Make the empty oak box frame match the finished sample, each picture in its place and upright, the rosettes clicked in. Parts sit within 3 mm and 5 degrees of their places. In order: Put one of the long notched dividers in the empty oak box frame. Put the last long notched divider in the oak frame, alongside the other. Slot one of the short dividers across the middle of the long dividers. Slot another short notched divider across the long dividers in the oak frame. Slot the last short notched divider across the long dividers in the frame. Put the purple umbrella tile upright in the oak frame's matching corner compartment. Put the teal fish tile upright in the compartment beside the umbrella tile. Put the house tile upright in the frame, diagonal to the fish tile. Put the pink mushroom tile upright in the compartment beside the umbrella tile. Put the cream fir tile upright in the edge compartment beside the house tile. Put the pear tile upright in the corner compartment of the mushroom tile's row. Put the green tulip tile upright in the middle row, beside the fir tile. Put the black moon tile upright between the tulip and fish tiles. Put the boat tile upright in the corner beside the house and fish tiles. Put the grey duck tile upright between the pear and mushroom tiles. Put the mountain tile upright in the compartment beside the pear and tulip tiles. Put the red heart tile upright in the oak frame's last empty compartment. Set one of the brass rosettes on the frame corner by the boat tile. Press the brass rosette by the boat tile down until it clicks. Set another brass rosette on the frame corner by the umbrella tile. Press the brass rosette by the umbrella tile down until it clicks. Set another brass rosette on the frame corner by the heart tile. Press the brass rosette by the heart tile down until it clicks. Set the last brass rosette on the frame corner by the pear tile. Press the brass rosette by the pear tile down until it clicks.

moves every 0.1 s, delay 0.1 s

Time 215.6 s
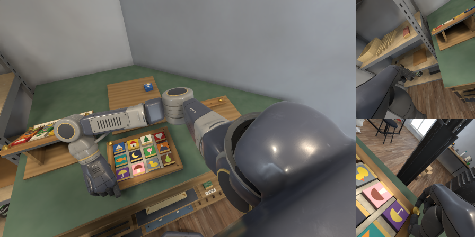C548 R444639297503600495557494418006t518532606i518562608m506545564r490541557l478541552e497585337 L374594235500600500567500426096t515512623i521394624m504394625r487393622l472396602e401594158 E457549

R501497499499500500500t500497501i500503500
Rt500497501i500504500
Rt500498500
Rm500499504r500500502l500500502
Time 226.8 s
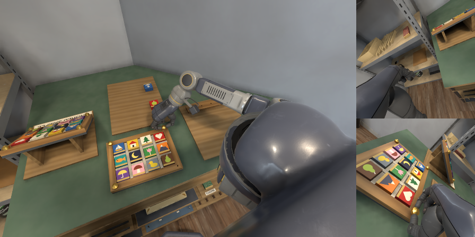C548 R480638357496600500406496467007t518531606i518560608m507545565r490541558l478541553e569587327 L374594235500600500567500426096t515512623i521394624m504394625r487393622l472396602e401594157 E457549

R500503499
R500502499
hold
hold
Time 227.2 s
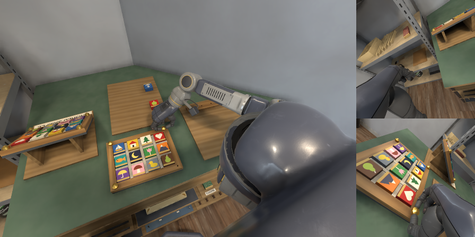C548 R480639357496600500406496467007t518531606i518560608m507545565r490541558l478541553e569588326 L374594235500600500567500426096t515512623i521394624m504394625r487393622l472396602e401594157 E457549

hold
R501499499499500502500i501498499
R502499499499500504500t500501500i500499500
R502498499t500498500i500501500
R501497499t500496501i499502499
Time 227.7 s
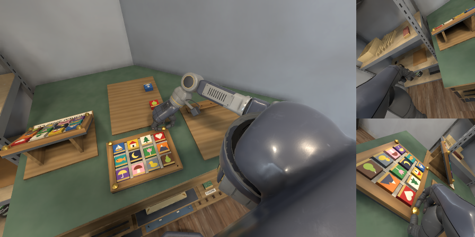C548 R480639357493600499406493467007t518531606i518561609m507545565r490541558l478541553e570589325 L374594235500600500567500426096t515512623i521394624m504394625r487393622l472396602e401594157 E457549

Rt500495500i500503499
Rt500497500
Rt500500499i500503500m500499503r500500502l500500502
Rm500499505r500500504l500499504
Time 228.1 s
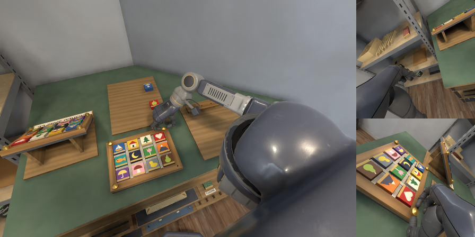C548 R480638357493600499406493467013t518526607i518564608m507545565r490541558l478541553e570589325 L374594235500600500567500426096t515512623i521394624m504394625r487393622l472396602e401594158 E457549

Rm500500506r500499503
Rt500501500m500500506r500500502l500500503
Rt500505501i500495500m500500505r500499505l501499504
R501499500
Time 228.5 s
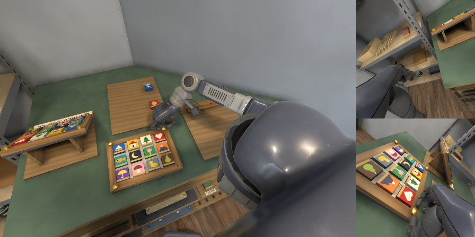C548 R480638357493600499406493467012t518528606i518566608m507544572r490541562l478540557e570589325 L374594235500600500567500426096t515512623i521394624m504394625r487393622l472396602e401594158 E457549

Rt500504500i501495500
Rt500502500i501495500
Rt500500499i501497499
Rt500501498i500497498m500500498r500501498l500501498
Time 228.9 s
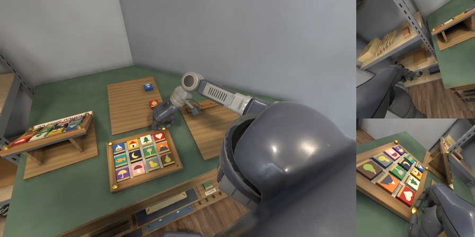C548 R480638357493600499406493467006t518531607i518561609m507544574r490540566l479539560e570589325 L374594235500600500567500426096t515512623i521394624m504394625r487393622l472396602e401594158 E457549

R501502499t500504498i500495498m500500497l500500498
R501505500m500500497r500500497l500500497
R501509500i501495498m500500497r500500497l500500498
R501512499t501505498i501494497l501501498
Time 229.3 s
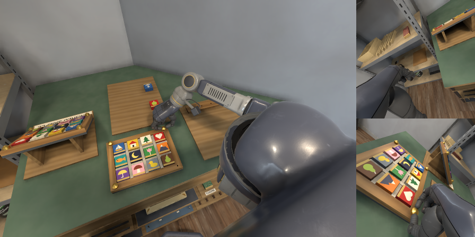C548 R480638357492600499406493467006t518532606i518561608m507544571r490540563l478539557e570589325 L374594235500600500567500426096t515512623i521394624m504394625r487393622l472396602e401594158 E457549

R501515499i501493497m500500498r500501498l501501498
R501516499t500505498i501492498m500500498r500501498
R501514499t500506498i501491498m500500498l500500498
R500514499
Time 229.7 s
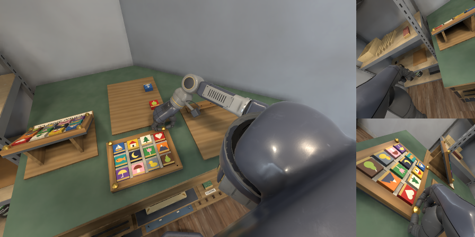C548 R480640358492600500406493467005t518533604i518562607m507544569r490541561l479540555e569590325 L374594235500600500567500426096t515512623i521394624m504394625r487393622l472396602e400594158 E457549

Rt501507499i502489497m500500498r500501498l500501499
hold
Rt501508498i502488496m500500498l500501499
R500510499m500501498r500500498l500500498e499500501
R500504499t500507499i501489497m500501498r500501498l500500498
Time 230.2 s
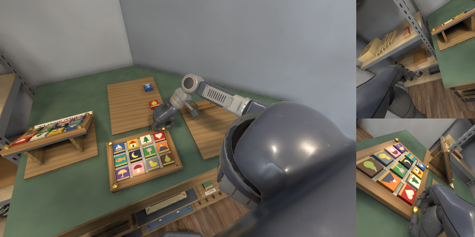C548 R480640358492600500406493467006t518533604i518562607m507544566r490542559l478541553e569590326 L374594235500600500567500426096t515512623i521394624m504394625r487393622l472396602e400594159 E457549

R500500499t500506499i501490497m500501498r500501498
R500496499t500505498i501492497m500500498l500501499
R501495499t500505498i501493497
Rt500503498i501495498
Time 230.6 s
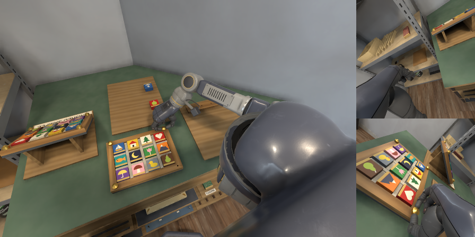C548 R480639357493600499406493467006t518532606i518561608m507545563r490543557l478542551e570589325 L374594235500600500567500426096t515512623i521394624m504394625r487393622l472396602e401594157 E457549

hold
Rt500504498m500500501
Rl501499501
hold
hold
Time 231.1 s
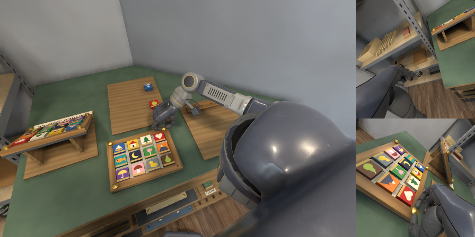C548 R480639357493600499406493467006t518532606i518561608m507545564r490543557l479541552e570589325 L374594235500600500567500426096t515512623i521394624m504394625r487393622l472396602e401594157 E457549

hold
R502499499
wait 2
R501498499t501502499i501496498
R501496499t500501499i500499499
R501489499t500499500i500501500
R503479500t500497501i500502500
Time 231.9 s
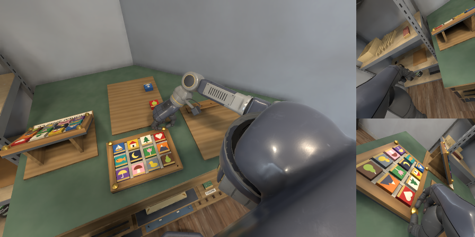C548 R480637357493600499406493467006t518532606i518561609m507545564r490543557l479541552e570588325 L374594235500600500567500426096t515512623i521394624m504394625r487393622l472396602e401594157 E457549

R510469506500501500500t499492502i499508500m500499503r500499502l500499502e506484504
R520465513500503500500m500499506r500500504l500499504e511480501
R534475522501505500500t499496500i499505499m500499507r500498505l500499503e515487493
R546490530502506501500t500499499m500500506r500500504e516495487
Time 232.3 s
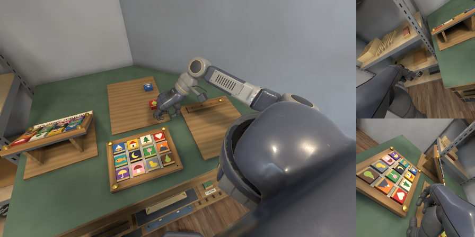C548 R487624361493600500405493470016t517525608i517568608m507544568r490542560l478540555e573582326 L374594235500600500567500426096t515512623i521394624m504394625r487393622l472396602e401594158 E457549

R552498533502507501500m500500504l500500502e514497487
R552500533501507500500m499500503r500500502e511496490
R551500533502507500500e507496494
R551500534502507500500m500500501r500500502l500500502e505494497
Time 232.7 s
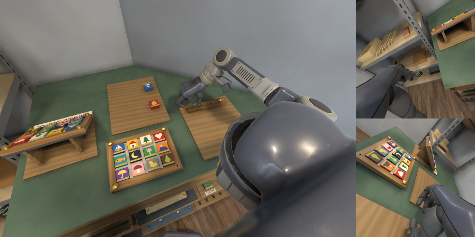C548 R509623376492600503402493480016t517525607i517569608m506543574r490542563l478540557e579580320 L374594235500600500567500426096t515512623i521394624m504394625r487393622l472396602e400594158 E457549

R551500534502507500500r500499502e502493501
R551499533503507500500e500493504
R551500533503507500500l501500501e497491508
R549502532502506499500r500499501
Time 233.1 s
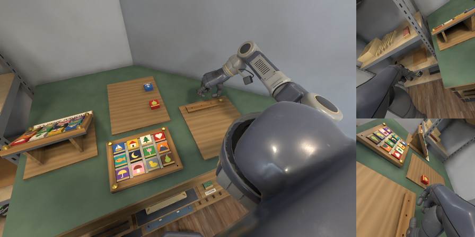C548 R532623391491599507401492490016t517525607i517569608m506543574r490541565l478540559e581577320 L374594235500600500567500426096t515512623i521394624m504394625r487393622l472396602e400594157 E457549

R540515526502505499500
R528527519502504499500l500499501
R515528509
R505521502500501499500
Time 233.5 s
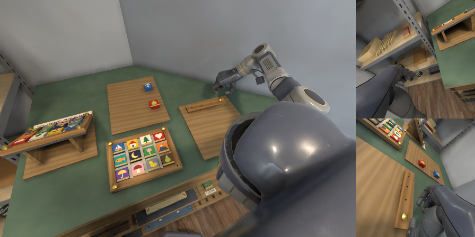C548 R547631402492599510400493497016t517525607i517569608m506543574r490540566l479539560e576577325 L374594235500600500567500426096t515512623i521394624m504394625r487393622l472396602e400594157 E457549

R501511499
hold
hold
hold
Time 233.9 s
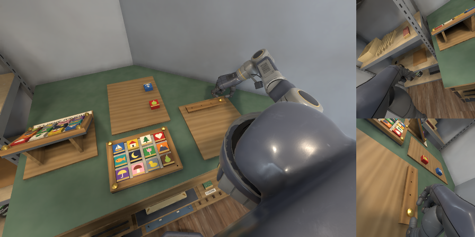C548 R548635402493599510400493497016t517525607i517569608m506543574r490540566l479539560e574579326 L374594235500600500567500426096t515512623i521394624m504394625r487393622l472396602e400594157 E457549

hold
hold
R499499499
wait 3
R499507498
